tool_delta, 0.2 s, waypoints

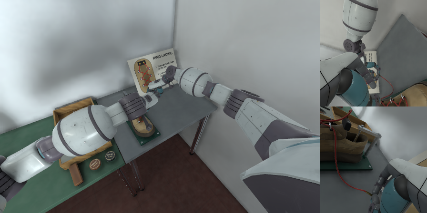R -46 662 755, -7 100 5, -98 -8 18, 0, tips 24 47 133, 28 66 135, 9 56 79. L -86 519 505, -35 83 43, -64 12 -76, 6, tips 21 -39 153, 24 -78 155, 9 -54 93. Base. Head -23 45. Camera 1536, 0 71 70, 100 0 0

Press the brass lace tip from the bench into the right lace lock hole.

R537506460494501476500t501506498i501495498m500500500 L503490503501492509499t500501500i499500500m500500500 B500500500 E501500
